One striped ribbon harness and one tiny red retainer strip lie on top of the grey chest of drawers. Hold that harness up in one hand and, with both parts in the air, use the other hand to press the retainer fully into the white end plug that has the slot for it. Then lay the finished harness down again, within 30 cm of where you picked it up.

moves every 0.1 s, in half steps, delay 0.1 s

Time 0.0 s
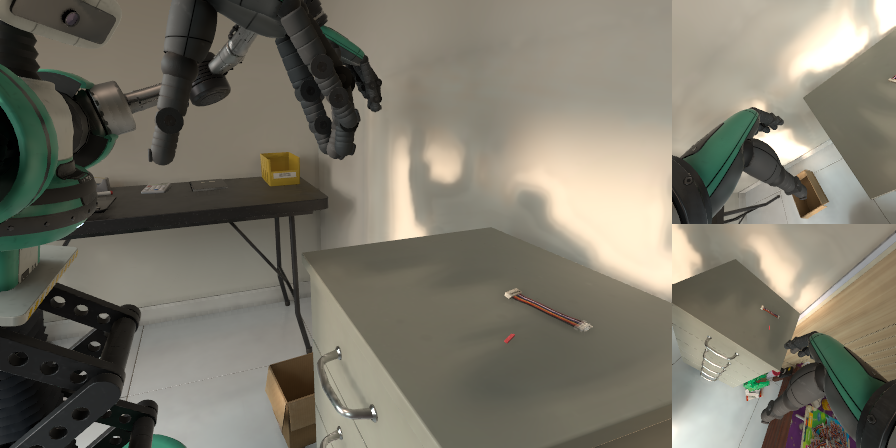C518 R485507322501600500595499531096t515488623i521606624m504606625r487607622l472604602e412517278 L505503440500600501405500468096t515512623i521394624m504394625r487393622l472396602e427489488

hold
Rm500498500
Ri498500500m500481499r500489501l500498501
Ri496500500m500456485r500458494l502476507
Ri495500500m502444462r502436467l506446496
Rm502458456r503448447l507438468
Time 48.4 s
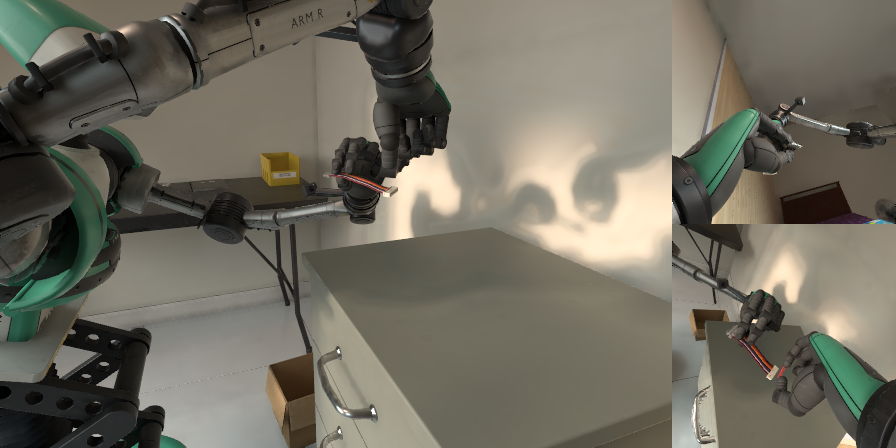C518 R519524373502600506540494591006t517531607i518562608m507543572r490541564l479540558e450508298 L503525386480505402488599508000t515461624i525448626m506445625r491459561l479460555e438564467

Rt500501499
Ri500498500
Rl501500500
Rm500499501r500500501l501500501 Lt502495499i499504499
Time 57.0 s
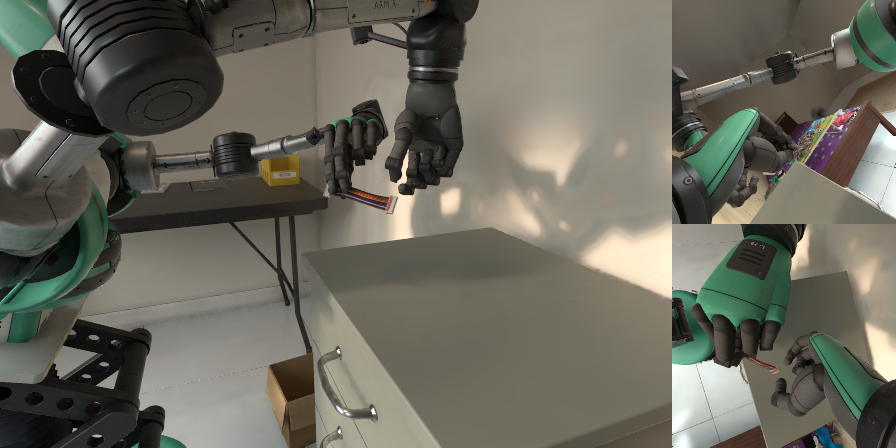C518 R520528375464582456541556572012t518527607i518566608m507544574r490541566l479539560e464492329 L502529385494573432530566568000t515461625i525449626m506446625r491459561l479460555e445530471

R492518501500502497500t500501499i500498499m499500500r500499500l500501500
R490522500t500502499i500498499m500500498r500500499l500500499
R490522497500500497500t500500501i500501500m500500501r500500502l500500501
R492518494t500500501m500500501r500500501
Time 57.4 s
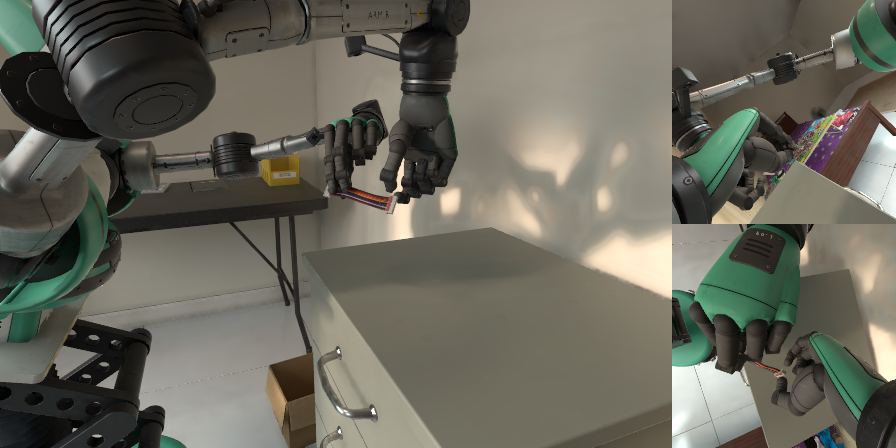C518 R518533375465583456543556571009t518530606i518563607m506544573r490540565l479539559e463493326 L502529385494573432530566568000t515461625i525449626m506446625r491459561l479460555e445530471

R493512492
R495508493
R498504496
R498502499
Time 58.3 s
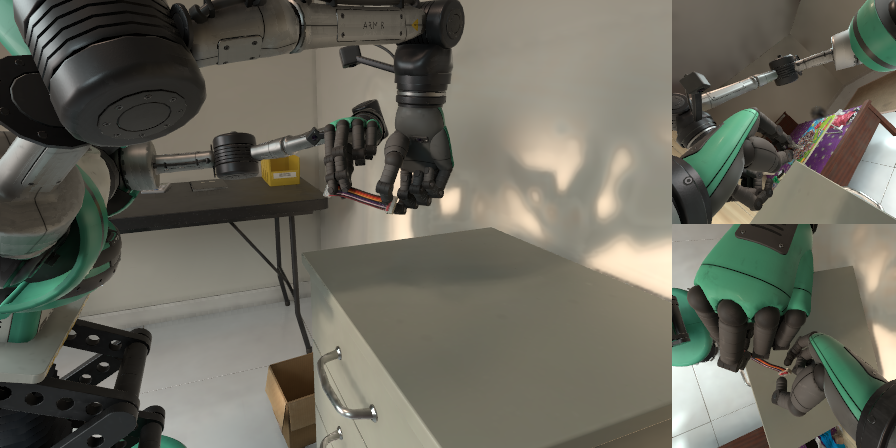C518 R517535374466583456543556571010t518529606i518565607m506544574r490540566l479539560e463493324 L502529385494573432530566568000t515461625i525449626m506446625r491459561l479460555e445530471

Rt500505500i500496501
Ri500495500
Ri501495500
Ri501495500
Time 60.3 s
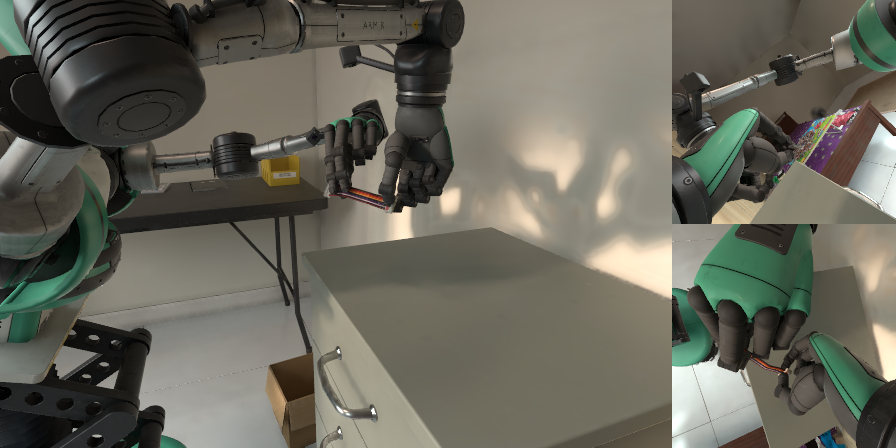C518 R517535374466583456543556571000t518537606i521553608m506544567r490540560l479540554e463493324 L502529385494573432530566568000t515461624i524449626m506446625r491459561l479460555e445530471

Rt500498500i499502500
Rt500498500i499503500
Rt500497500i499503500
Rt500493501i498509499m500500502r500500502l500500502
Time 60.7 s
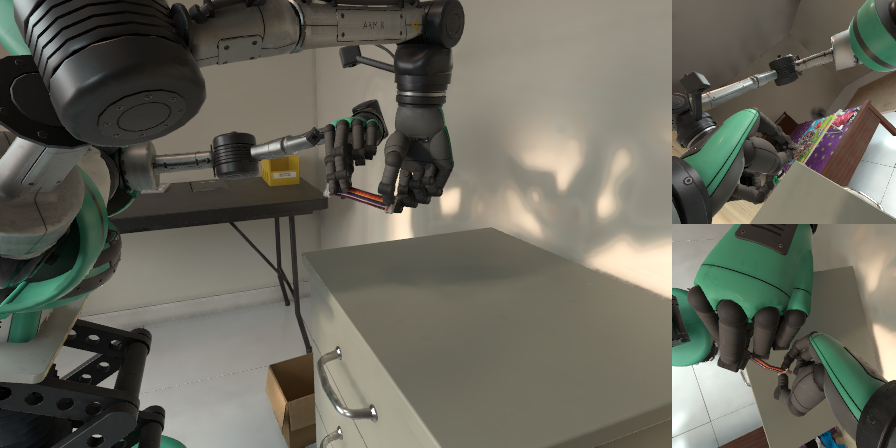C518 R517535374466583456543556571001t517534606i519556609m506544569r490540561l478540555e463493324 L502529385494573432530566568000t515461624i524449626m506446625r491459561l479460555e445530471

Rt500496500i499507499r500500503l501499503
Rt500499500m500500502r500501503l501499504
Rm500500502r500500502
Rm500500502r500500502l500500502
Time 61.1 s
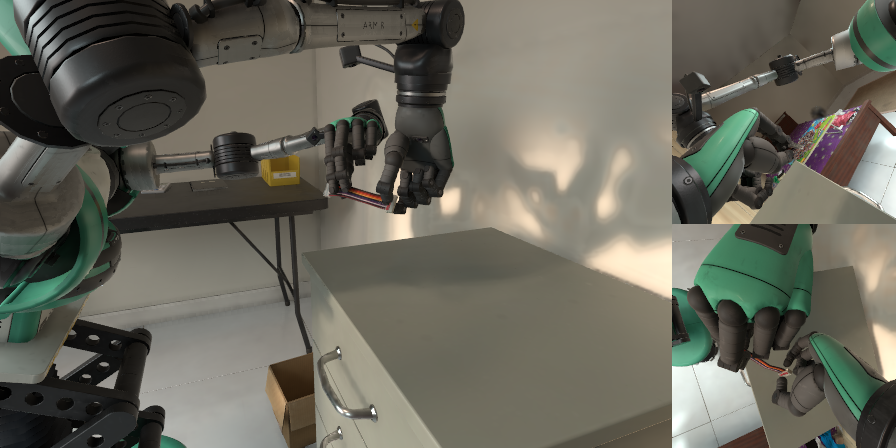C518 R517535374466583456543556571007t517531606i518563608m506544571r491540564l479539559e463493324 L502529385494573432530566568000t515461624i524449626m506446625r491459561l479460555e445530471

Rm500500502
Rm500500502
Lt500495499
hold
R500498500m500500501
R503492505
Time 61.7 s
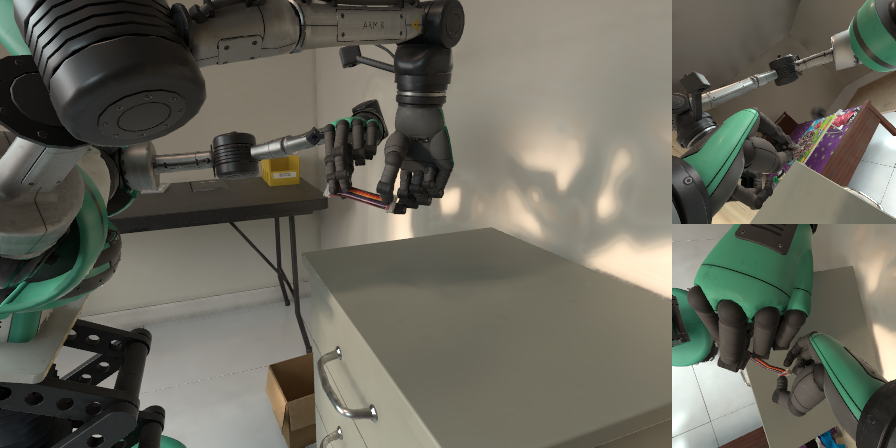C518 R517535374466583456543556571007t517531606i518563608m507544574r491540566l479539559e463493324 L502529385494573432530566568000t515461625i524449626m506446625r491459561l479460555e445530471

R508486509
R510480510
R509476507499498502500
R509472502
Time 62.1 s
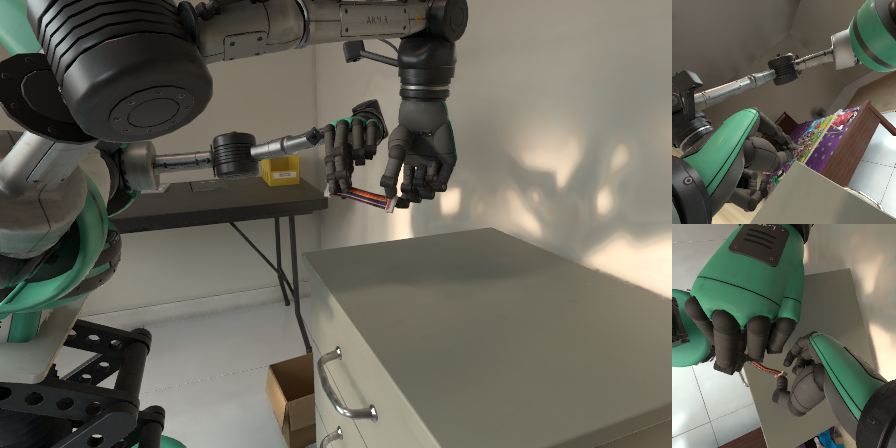C518 R519532375466583456543556571007t517531606i518563608m507543574r491540566l479539560e464492328 L502529385494573432530566568000t515461625i524449626m506446625r491459561l479460555e445530471

R508470496
R504478495
hold
hold
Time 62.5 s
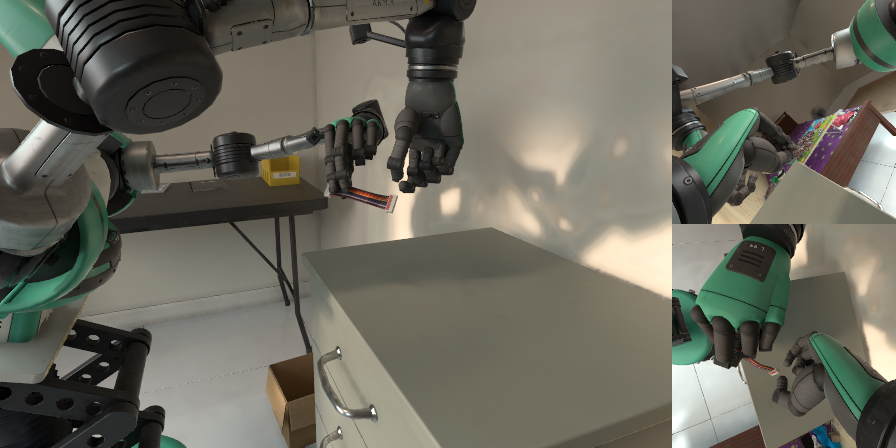C518 R520527375465583455542556571007t517531606i518563608m507543574r491540566l479539560e464492330 L502529385494573432530566568000t515461625i524449626m506446625r491459561l479460555e445530471

hold
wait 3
R512490479
R523480455501502498500 L500502500501500498500
R534466425507510491500 L505516504504500495500
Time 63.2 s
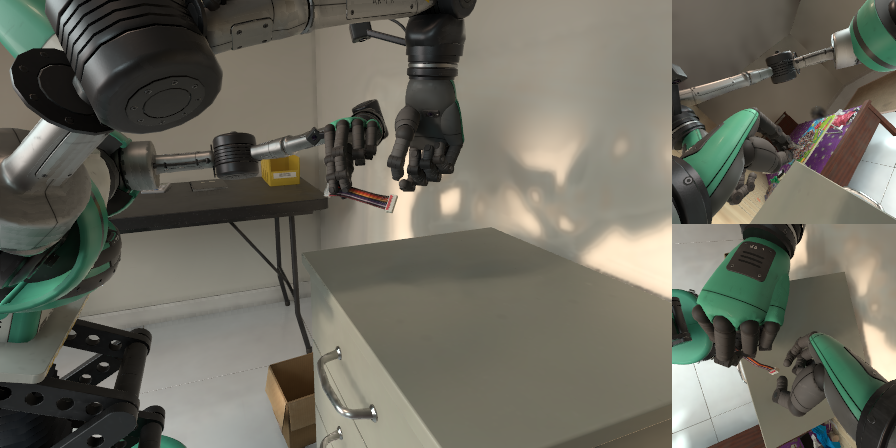C518 R522526372466583455542556571007t517531606i518563608m507543574r491540566l479539560e464492330 L502529385494573432530566568000t515461625i524449626m506446625r491459561l479460555e445530471

R534458405513520480500 L509532507505498491500
R526452393523534467500 L514552514508498486500e499528504
R516452393529542459500 L518566516511498483500e498538503
R510452396532544456500 L519572518514496483500e499536504
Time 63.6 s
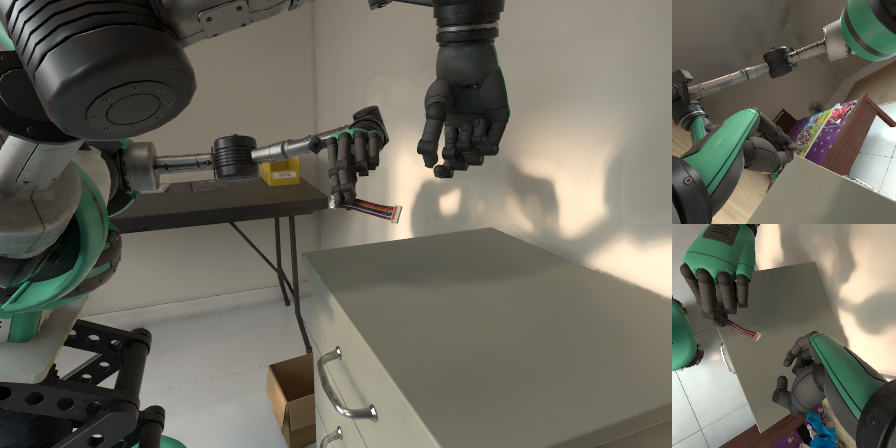C518 R528518354473592471562539568007t517531606i518563608m507543574r491540566l479539560e456493313 L504537387500576435534561571000t515461625i524449626m506446625r491459561l479460555e445535472

R508458402531544458500 L519572518514496483500e497526510
R506466418527538465500 L518568516511496483500e499520512
R505474438521528473500 L514562514507498488500
R503484467512516484500 L509546507505498494500
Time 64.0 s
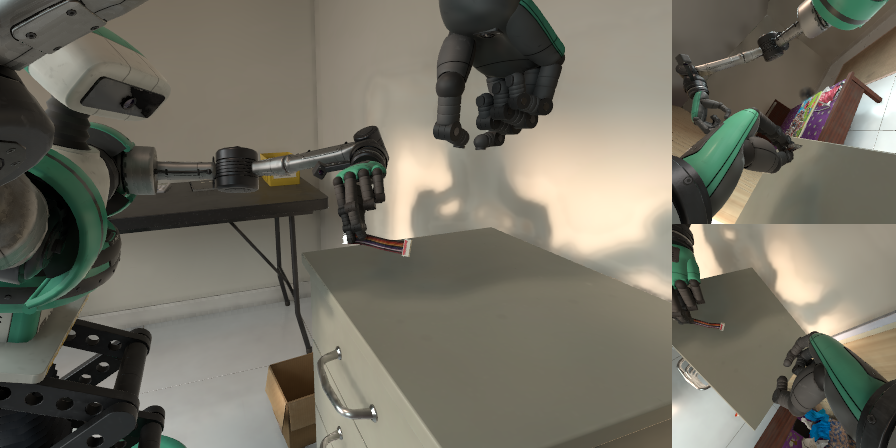C518 R531511337495600497585506552007t517531606i518563608m507543574r491540566l479539560e445502297 L508552391511580442539551577000t515461625i524449626m506446625r491459561l479460555e444540474

L505534504502500497500
L500524500501500498500
L497522500
L497518500
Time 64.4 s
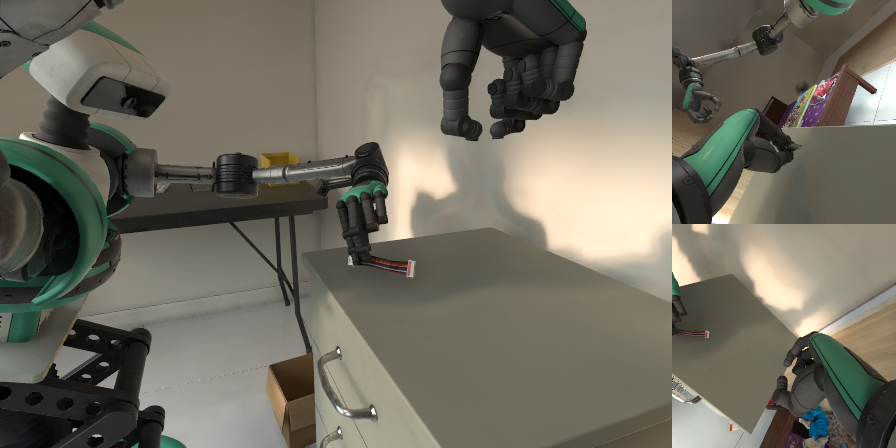C518 R532509334500600501588500548007t517531606i518563608m507543574r491540566l479539560e444504296 L510559392513581443540549578000t515461625i524449626m506446625r491459561l479460555e444543474

L500514500
L500508500
hold
hold
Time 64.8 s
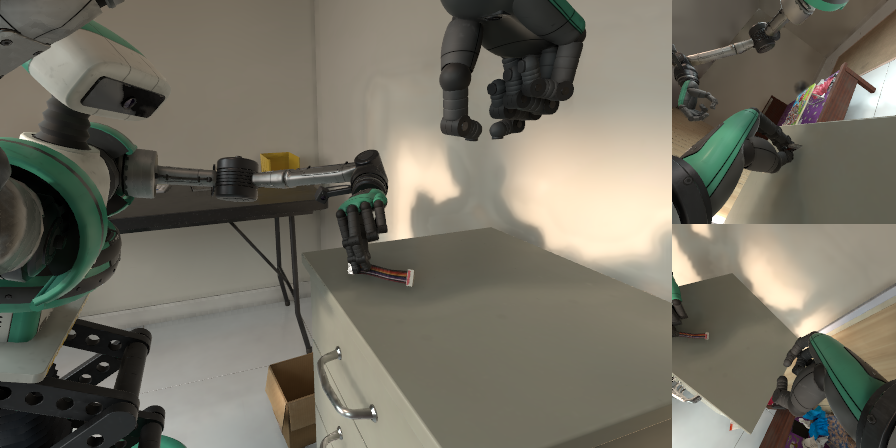C518 R531510334500600500588500548007t517531606i518563608m507543574r491540566l479539560e444504296 L509562392512581443540549578000t515461625i524449626m506446625r491459561l479460555e444544474

Lt501494498i500502499
hold
hold
Lt500496499
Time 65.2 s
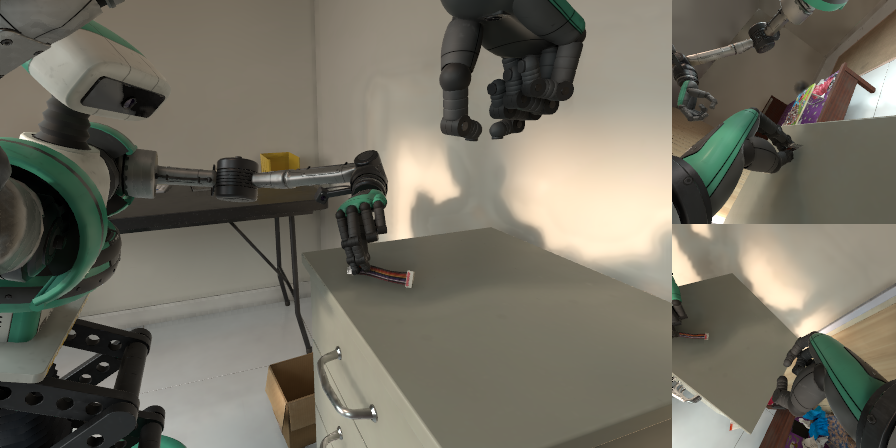C518 R531509334500600500588500548007t517531606i518563608m507543574r491540566l479539560e444504296 L509562392512581443540549578000t515460624i524448626m506446625r491459561l479460555e444544474

Lt500499500i500501500m500501500
Lt500501500i499500500m500499500
Lt500501500i499499500
Lt500502500i500496501m500498500
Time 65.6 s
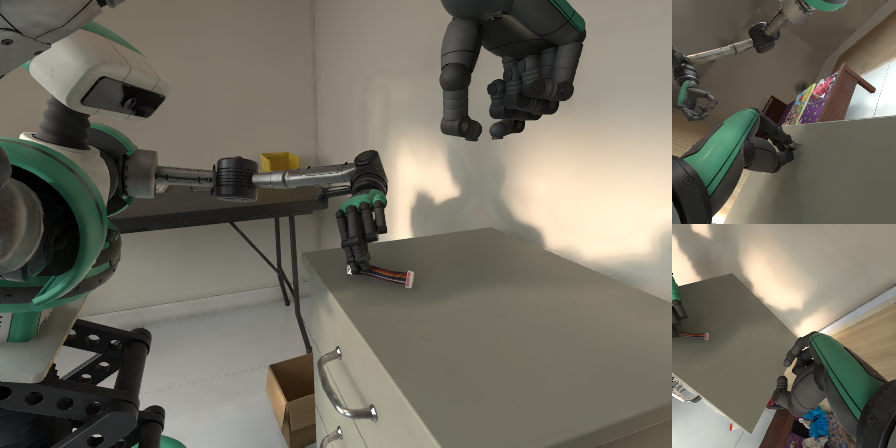C518 R531509334500600500588500548007t517531606i518563608m507543574r491540566l479539560e444504296 L509562392512581443540549578000t515462625i524448626m506445625r491459561l479460555e444544474

Lt500503500i500496501m500497500
Lt500506500i500493500m500494500r500500501l500500501
Lt500507500i500490500m500492500r500500502l500500502
Li500489500m500495500l500501503
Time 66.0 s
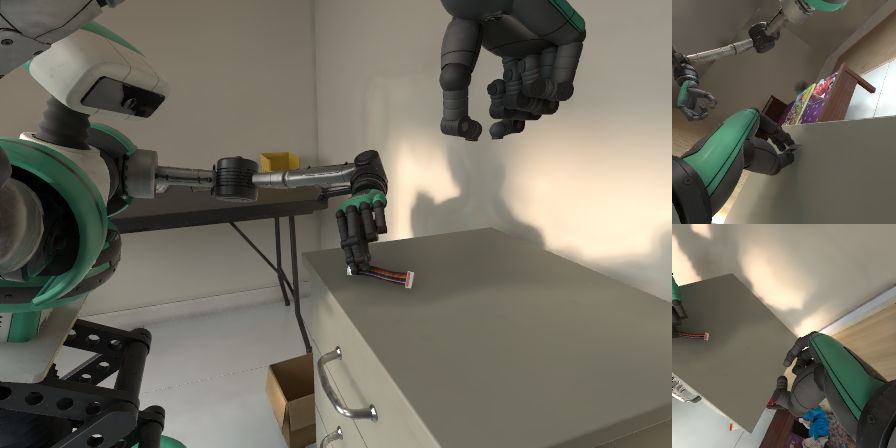C518 R531509334500600500588500548007t517531606i518563608m507543574r491540566l479539560e444504296 L509562392512581443540549578009t514466625i524443627m506441625r491459561l479460555e444544474

Li500496499r499500502
Lt501502500r499500502l500501502
Lt501502500
Lr500500502l500500501
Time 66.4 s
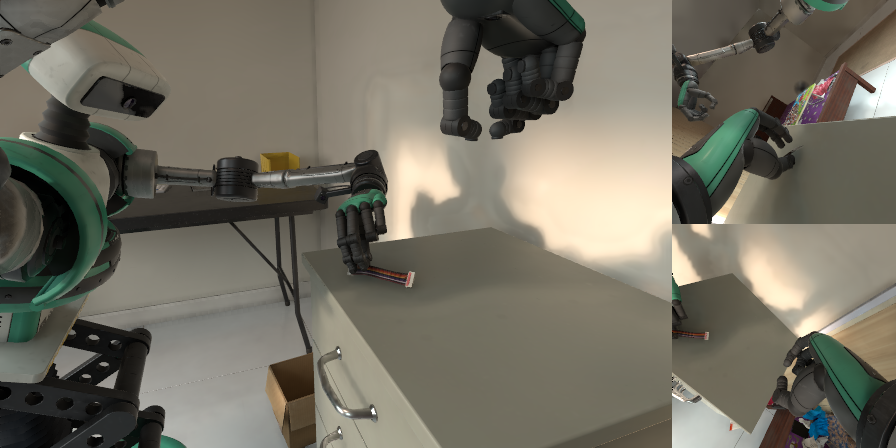C518 R531509334500600500588500548007t517531606i518563608m507543574r491540566l479539560e444504296 L509562392513581443540549578017t514469624i524437626m506437625r490459564l478461558e444544474

Lt501503500
Lr500501501
hold
hold
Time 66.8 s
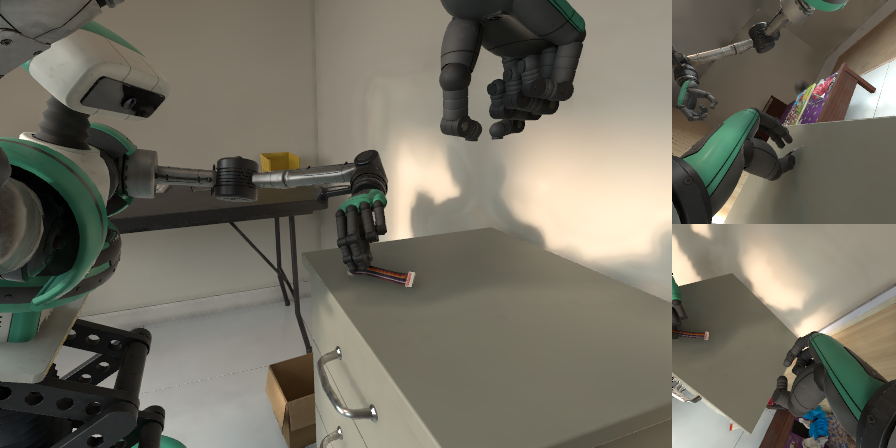C518 R531509334500600500588500548007t517531606i518563608m507543574r491540566l479539560e444504296 L509562392513581443540549578017t515469624i524437626m506437625r490460566l478461559e444544474

L499492504t501505501i500497500m500497500
L498486509t501506501
L496476515t501504501
L496470518t499500500
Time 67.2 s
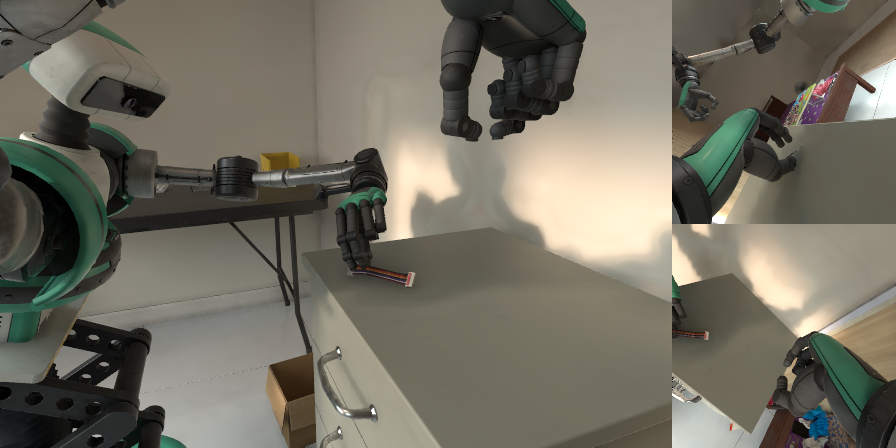C518 R532510334500600500588500548007t517531606i518563608m507543574r491540566l479539560e444504296 L509560393513581443540549578024t516474625i524435626m506434625r490460566l478461559e443543476

L496466518
L496466515e499480512
L496466515t500499500e499478512
L496460515e499478512
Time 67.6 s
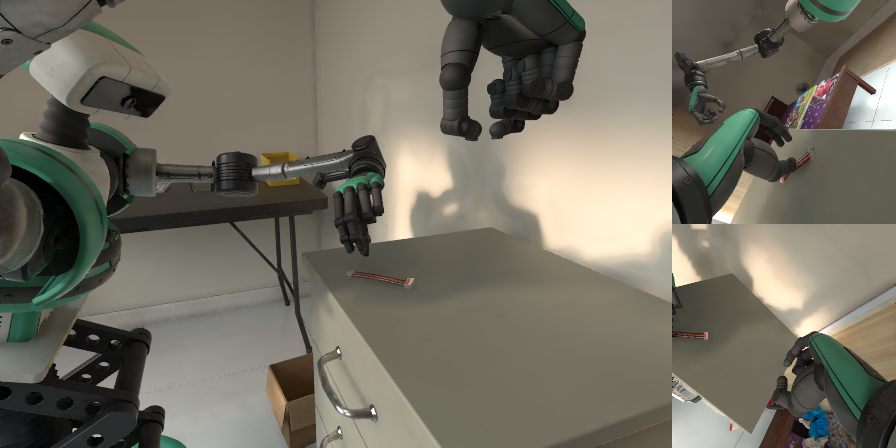C518 R531509334500600500588500548007t517531606i518563608m507543574r491540566l479539560e444504296 L508554396513581443540549578024t515474625i524434626m506434625r490460566l478461559e443539478

L494438521e499472512
L493416528e499460512
L492412529
L494430523
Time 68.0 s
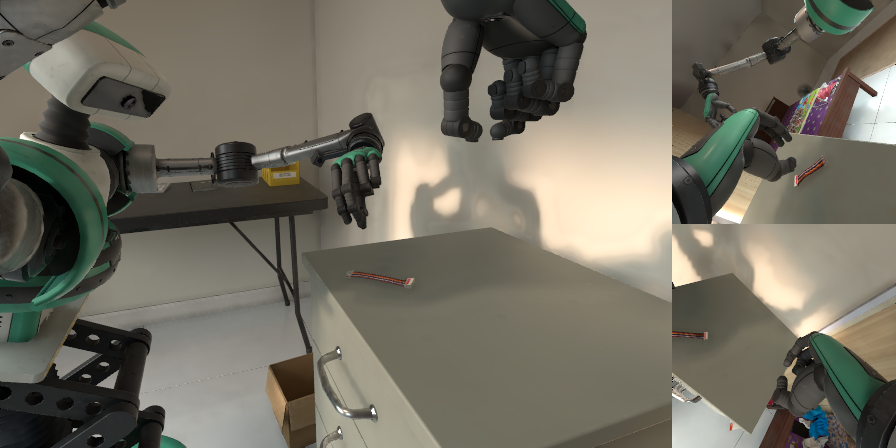C518 R532509334500600500588500548007t517531606i518563608m507543574r491540566l479539560e444504296 L508540401513581443540548578024t515473625i524434626m506434625r490460566l478461559e442532481

L497460513
L499486504
hold
L498498499
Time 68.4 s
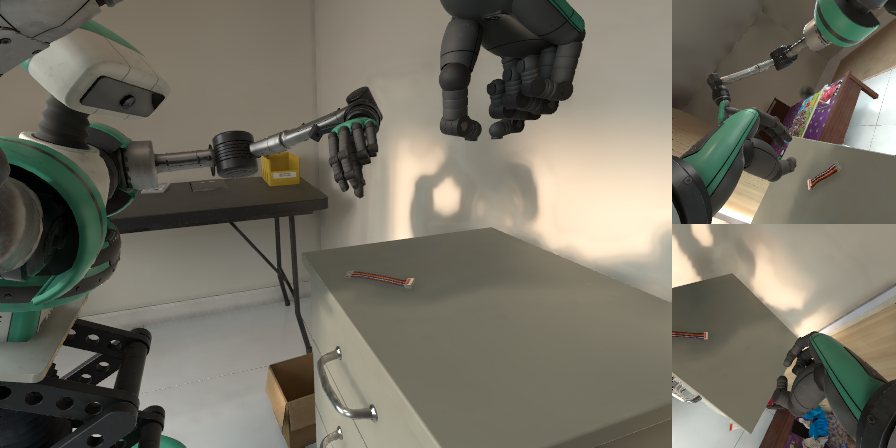C518 R532510334500600500588500548007t517531606i518563608m507543574r491540566l479539560e444504296 L507533403513581443540549578024t515473625i524434626m506434625r490460566l478461559e442530481

hold
hold
L500500500
hold
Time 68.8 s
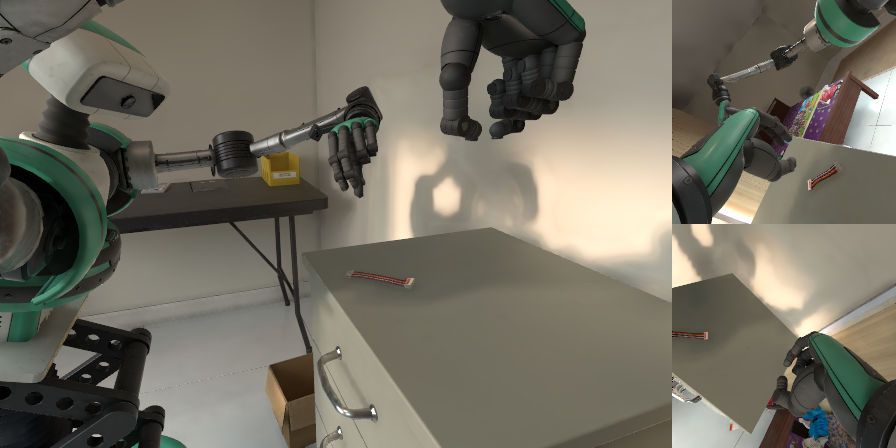C518 R531509334500600500588500548007t517531606i518563608m507543574r491540566l479539560e444504296 L507533403513581443540549578024t515473625i524434626m506434625r490460566l478461559e442530481

hold
hold
hold
hold
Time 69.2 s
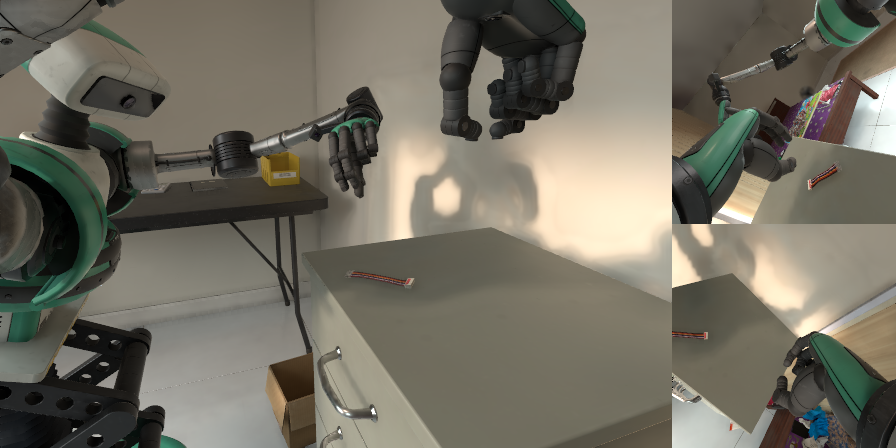C518 R531509334500600500588500548007t517531606i518563608m507543574r491540566l479539560e444504296 L507533403513581443540549578024t515473625i524434626m506434625r490460566l478461559e442530481

hold
hold
hold
hold
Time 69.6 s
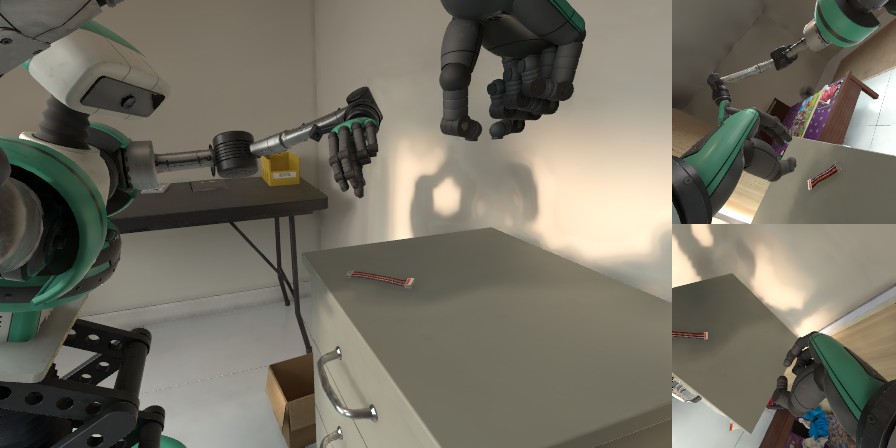C518 R531509334500600500588500548007t517531606i518563608m507543574r491540566l479539560e444504296 L507533403513581443540549578024t515473625i524434626m506434625r490460566l478461559e442530481

done
